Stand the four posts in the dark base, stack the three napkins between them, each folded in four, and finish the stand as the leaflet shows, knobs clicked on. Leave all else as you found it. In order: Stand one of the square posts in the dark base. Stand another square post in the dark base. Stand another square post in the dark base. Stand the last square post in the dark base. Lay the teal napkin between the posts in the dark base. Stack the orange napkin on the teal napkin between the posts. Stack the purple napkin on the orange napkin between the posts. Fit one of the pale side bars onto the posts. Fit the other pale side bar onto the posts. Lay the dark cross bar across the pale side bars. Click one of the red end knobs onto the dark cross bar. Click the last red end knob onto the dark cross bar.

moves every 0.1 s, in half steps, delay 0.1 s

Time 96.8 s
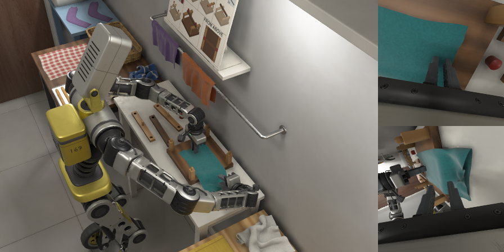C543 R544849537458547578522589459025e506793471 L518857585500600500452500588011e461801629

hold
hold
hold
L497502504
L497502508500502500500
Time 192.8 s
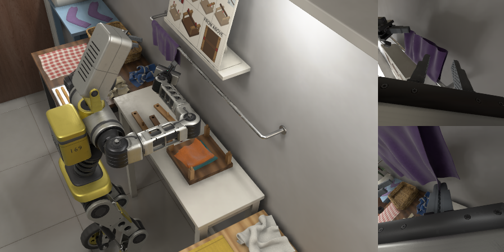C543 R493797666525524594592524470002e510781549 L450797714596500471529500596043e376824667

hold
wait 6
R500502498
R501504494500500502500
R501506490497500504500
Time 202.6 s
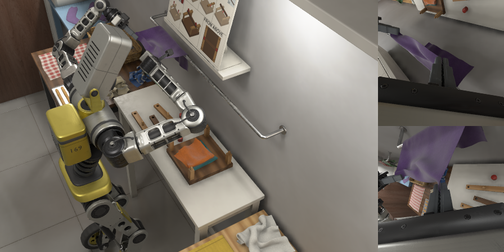C543 R476767633506555583573555459001e514757532 L451767679572555459505555583002e363786678

R495452463497500510500 L496452461495500509500
R496450459497500510500 L496450459495500507500
R498450455495500509500 L498450457495500507500
R503452454495500509500 L500452456495500507500
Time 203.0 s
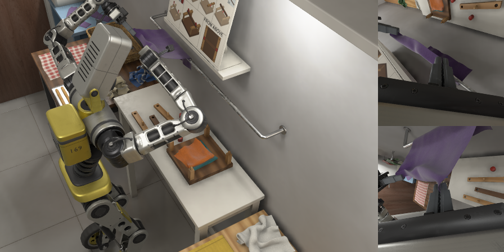C543 R474757624502558581569559457001e514752527 L450757670568559457501558581002e357769675

R505456454495500507500 L505456454495500507500
R509462455495500507500 L507462454495500507500
R513472455495500507500 L511472455495500507500
R512482459495500509500 L514482460495500507500
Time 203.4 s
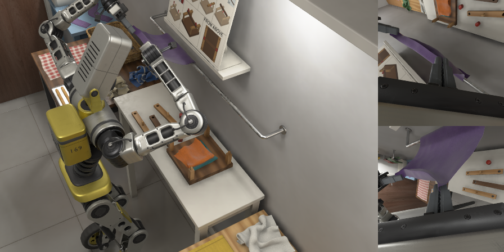C543 R476748614498561579565561455001e514749520 L451748660565562455497561579002e356755671

R510492475 L510490475
hold
hold
R498500502
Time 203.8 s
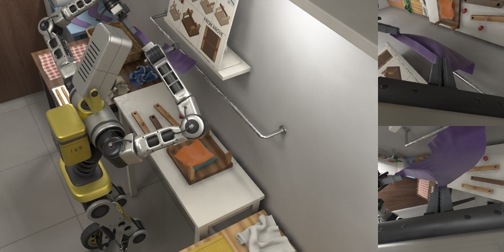C543 R477746610496562578563562454001e514750516 L452746656563563454495562578002e357749669

L500500500
hold
hold
hold
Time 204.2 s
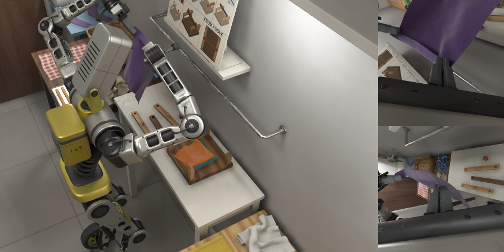C543 R477746610496562578563562454001e514750516 L452746656563563454496562578002e357749669

hold
hold
hold
hold
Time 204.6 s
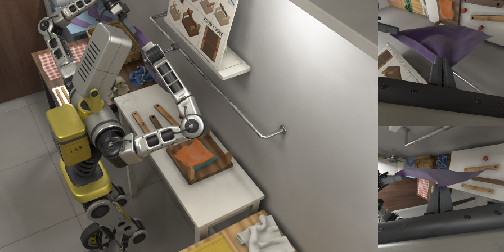C543 R477746610496562578563562454001e514750516 L452746656563562454496562578002e357749669

hold
hold
hold
hold
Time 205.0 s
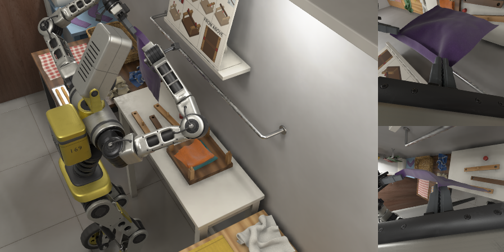C543 R477746610496562578563562454001e514750516 L452746656563562454496562578002e357749669

hold
hold
hold
hold
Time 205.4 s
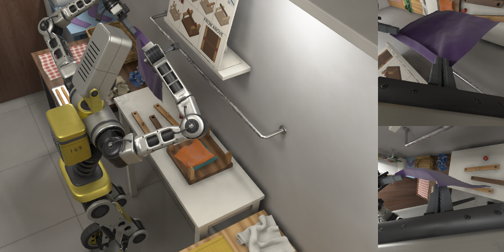C543 R477746610496562578563562454001e514750516 L452746656563562454496562578002e357749669

hold
hold
hold
hold
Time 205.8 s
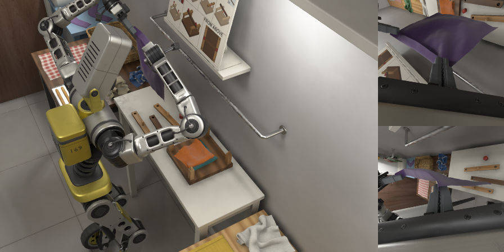C543 R477746610496562578563562454001e514750516 L452746656563562454496562578002e357749669

hold
hold
hold
hold
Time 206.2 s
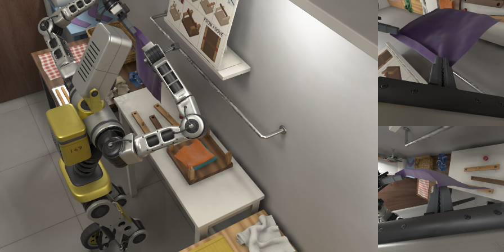C543 R477746610496562578563562454001e514750516 L452746656563562454496562578002e357749669

hold
hold
hold
hold
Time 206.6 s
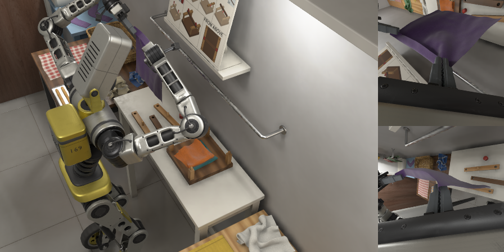C543 R477746610496562578563562454001e514750516 L452746656563562454496562578002e357749669

hold
hold
hold
hold
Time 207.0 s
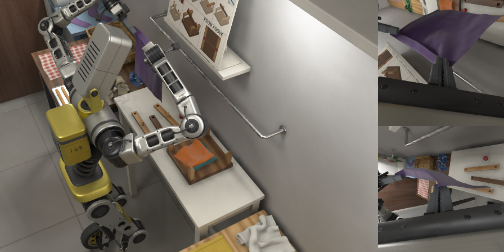C543 R477746610496562578563562454001e514750516 L452746656563562454496562578002e357749669

hold
hold
hold
hold
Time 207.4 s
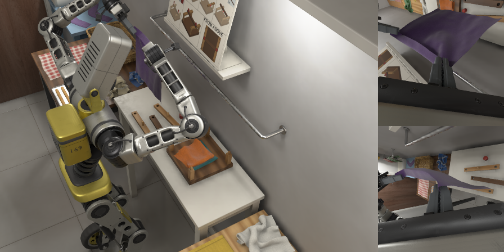C543 R477746610496562578563562454001e514750516 L452746656563562454496562578002e357749669

hold
hold
hold
R500512502 L500512502
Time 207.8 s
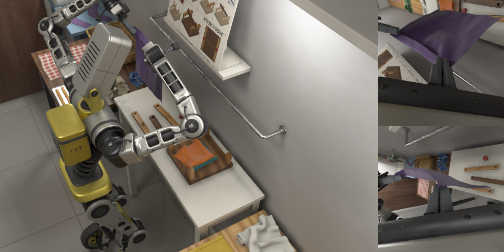C543 R477746610496562578563562454001e514750516 L452746656563562454496562578002e357749669

R499528504 L497528504
R497544506502500498500 L497544506500500498500
R497556508 L497556508
R497564508502500498500 L495564507500500498500
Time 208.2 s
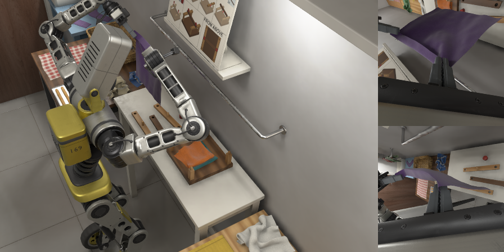C543 R476753611497562579564562454001e515752516 L452753657564562454496562578002e356755671

R497566506501500496500 L495568507502500498500
R497562504501500496500 L497566504502500498500
R500558502 L500560502502500498500e547622525
R500552502502500498500e505522491 L502550502502500498500e537598509
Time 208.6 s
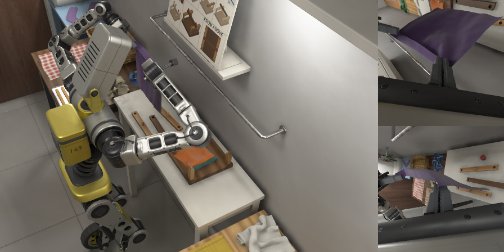C543 R476767612498561579565561455001e517759515 L451767658565561455498561579002e360778677

R500542502503500496500 L500544502502502498500e522572499
R498532500 L498532500500502498500
R500524498500500498500 L500524500500500498500
R511516495 L508516497
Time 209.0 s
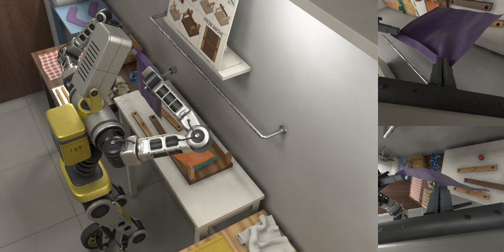C543 R476776612499560580566560455001e518763514 L451776658566560455499561580002e366795678

R520512491 L518510488
R531510482 L531508482
R540508477 L540508477
R544506474 L544506474
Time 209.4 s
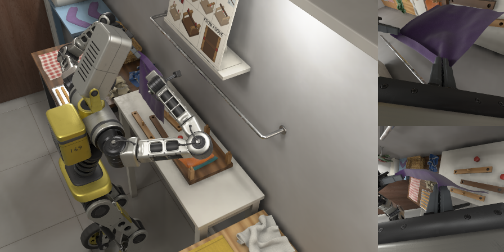C543 R481778609499560580567560456001e519766509 L456778655566560455499560580002e367795678

R544504472 L544504474500500498500e521474511
R549504469 L546504472e554516516
R556506464500502500500 L555504466
R559504458 L559504458
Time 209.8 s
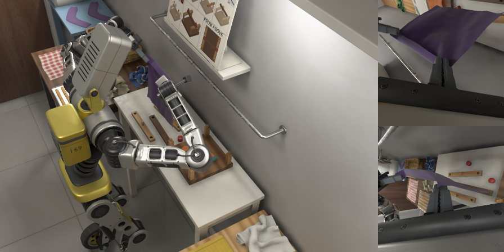C543 R491779603499560580566560455001e518771498 L466780649566560455500560580002e371790681

R555504455 L555502453
R547502454 L547502454
R539500455 L539502455
R533502454 L533500456
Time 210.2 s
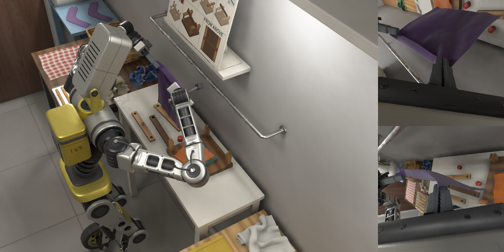C543 R502780593500560580566560455001e515775485 L478780639566560455499560580002e389795683

R531500454 L529500456
R529500454500500502500 L527500455500500502500
R527500455 L527500455
R527502453 L527500453
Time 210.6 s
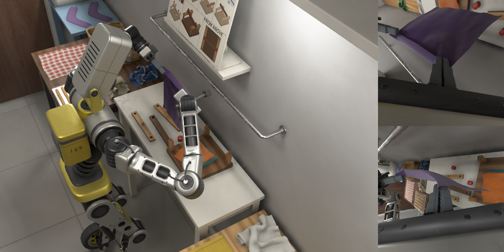C543 R509780583499560580566561455001e510778475 L484780629566561455499560580002e401795682

R527500453498500502500 L527498453498500500500
R527500453 L527498453
R527500453 L527500453500500502500
R527500451 L525498451500500502500
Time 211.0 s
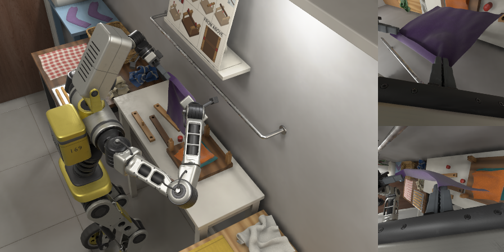C543 R515780573499560580566561455001e504779466 L490780619566561455499561580002e412795680

R527500451500500502500 L527498451
R529498452 L527498451
R529498452 L527496451498500502500
R525498451498500502500 L525496453
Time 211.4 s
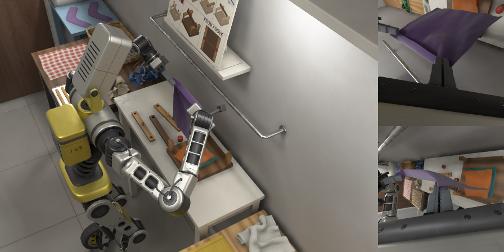C543 R521780562498560580565561455001e498779459 L496780608565561455498561579002e423793676

R523498455 L524498457
R519500464 L519498464
R516500474 L514498472
R510500483 L509498483
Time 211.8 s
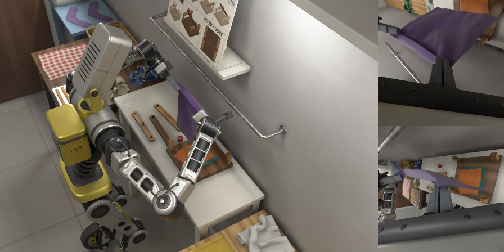C543 R525780553498561579565561455001e493778455 L500779599564561454498561579002e433791671

hold
hold
hold
L500500500
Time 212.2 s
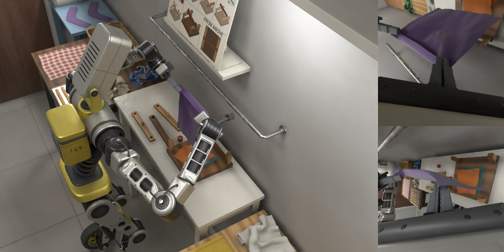C543 R526780552498561579565561454001e492778454 L501779598565561454498561579002e435790670

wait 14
R498506498 L498506500
R494512497 L496512497
R491518495 L493518495
R491524495 L489522494
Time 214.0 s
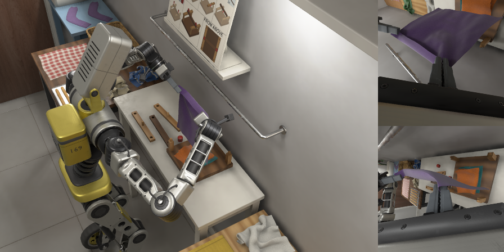C543 R526781551498561579565561454001e491778453 L501780598565561454498561579002e434791670

R489528494 L489528494
R489528494 L489530494
R489528492 L489528494
R489526492 L489524494
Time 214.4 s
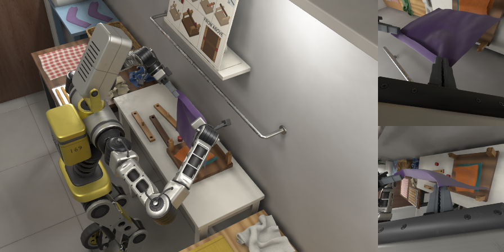C543 R523787550498561579565561454001e487778450 L498786596565561454498561579002e432795671

R491522495 L491522495
R492520497 L493522495
R492520497 L492520497
R493520495 L492520497
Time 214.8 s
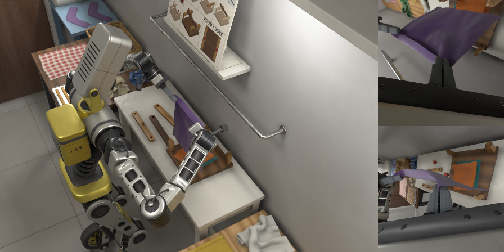C543 R521792549498561579565561454001e483777448 L496791595565561454498561579002e430798671

R493518495 L494518497
R494516497 L496516497
R496514497 L496514497
R498512500 L498512498
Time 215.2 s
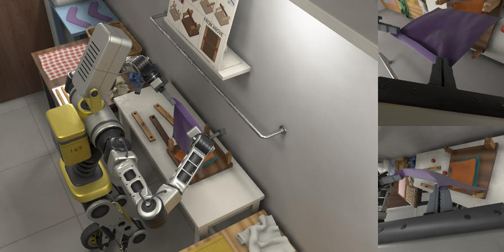C543 R520796548498561579565561454001e480776447 L495795594565561454498561579002e428801671

R500512500 L500512500
R502512500 L502512502
R502510500 L502512502
R504510503 L502512502
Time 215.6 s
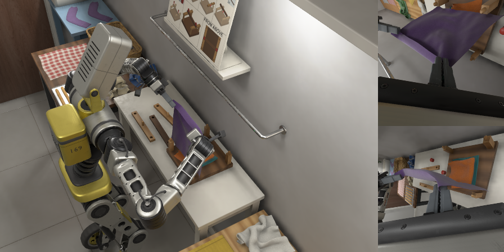C543 R520798548498561579565561454001e480776446 L495798594565561454498561579002e427802671

R506512503 L506512503
R509514505 L509512505
R515514508 L515512508
R517514509 L517514509
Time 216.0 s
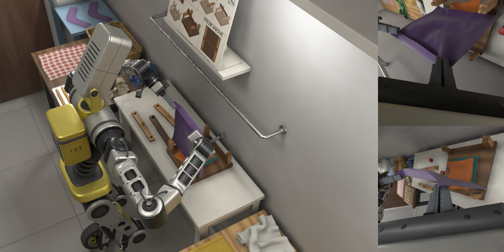C543 R521801549498561579565561454001e481776447 L496800595565561454498561579002e426804671

R519516509 L519516511
R519516511 L519516511
R521518511500500502500 L521518511500498502500
R523520511 L521520511
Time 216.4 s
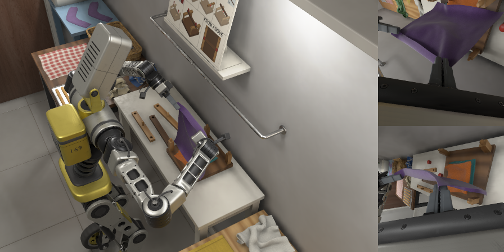C543 R525804551498561579565561454001e484778449 L500804597565561454498561579002e425806671

R525520512500500502500 L523520511498500502500
R524520514 L524522514498500502500
R524522514498500502500 L526524516
R526524514 L526522516500500502500
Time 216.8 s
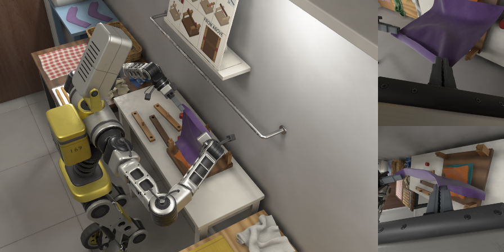C543 R530809554496561579564562455001e489781452 L505808600564562454496562578002e425808670

R526524514 L526522514
R526524514500502502500e522506517 L526524514498500502500
R526524514 L524524514
R526522514498500502500 L524524514500500502500
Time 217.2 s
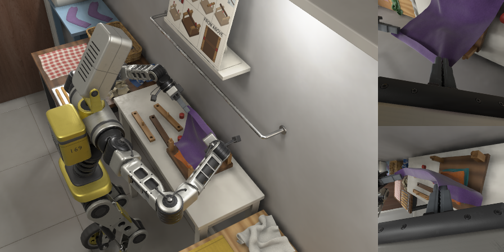C543 R536814557496562578563563454001e494783456 L511813603563562453496562578002e425810669

R524524514497500504500 L524522514499500504500
R524522514497500504500 L524522514497498504500
R523522511 L522522513497498504500
R523522511497502504500 L524524514
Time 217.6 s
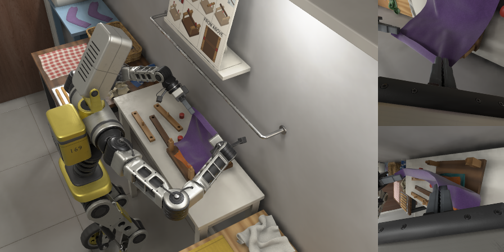C543 R541819560494563577562563453001e499786461 L516818606561563453494563577002e426811668

R524524514 L524524514497500504500
R524522514499500504500 L522524513
R523520511 L520520513497500504500
R519518511498500502500 L519518511
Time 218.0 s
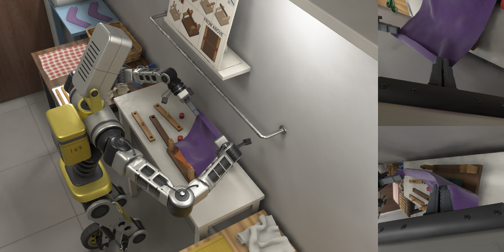C543 R546824563493564577560564452001e503788466 L522823609560564452493564576002e428812666

R515514508498500502500 L515514508500500502500
R511510506 L511512506
hold
hold
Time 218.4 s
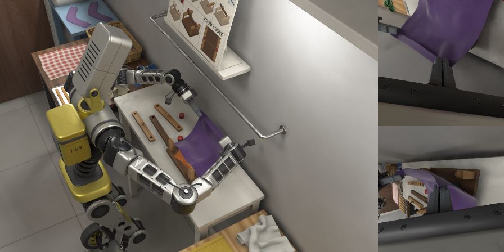C543 R550827564492564576559565452001e505790469 L525827610559565451492565576002e430813665

hold
hold
R500506500498500502500 L500506502500500502500
R500512500497500504500 L500512500497500504500
R500518500497500506500 L498518498497500506500e500500500
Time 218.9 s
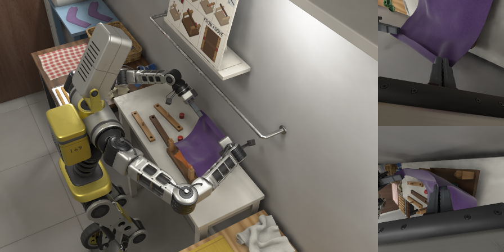C543 R550828564492565576559565451001e506790470 L525827611559565451492565576002e430813665

R498522500497500508500 L498522498497498508500
R496520499495502509500 L498520500495498509500
R496516497492502513500 L494518497492500511500
R493510495490500517500 L489512494492500515500
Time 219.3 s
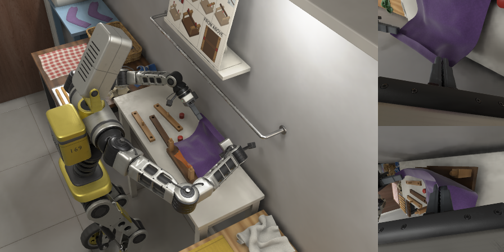C543 R549832564488566574555566449001e506792471 L525832610555567450487566574002e430814664

R485508492489500521500 L485508492489500521500
R479506489489500523500 L481506489487500522500
R478504487487500522500 L479506489487500522500
R477504489487500522500 L477506489489500523500
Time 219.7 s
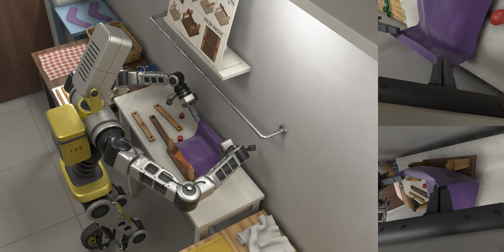C543 R547834563479569569545570444001e508792473 L522834609546569444478569569002e431814663

R477506489489500523500 L476504486489500523500
R476504486489498523500 L476504486487500522500
R476504486487498522500 L476506486486500524500
R476504486487500522500 L476506486488500525500
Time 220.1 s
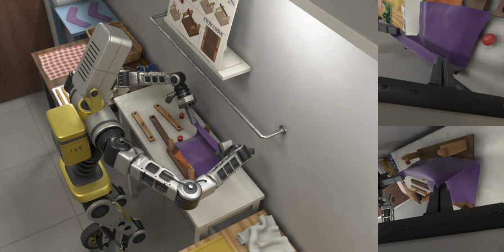C543 R541835560466571562533571438001e509791475 L517835606534571438466571562002e432814663

R474504486489500523500 L476504486489500523500
R474506486489500521500 L474506486489500519500
R474508486490500517500 L474508486490502515500
R476510486492500513500 L476510486492502513500
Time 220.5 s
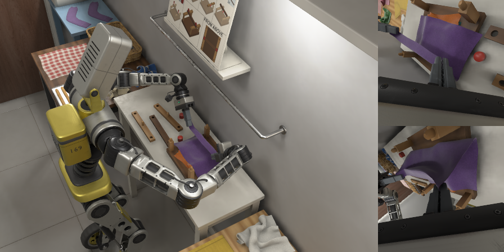C543 R536836557455570556522569431001e509792476 L511836603522570432454569556002e432815662

R476512486495500509500 L476512486494500511500
R477514489497500508500 L477514489497500510500
R479512489497500508500 L479514489497500508500
R485512492497500506500 L485512492497500506500
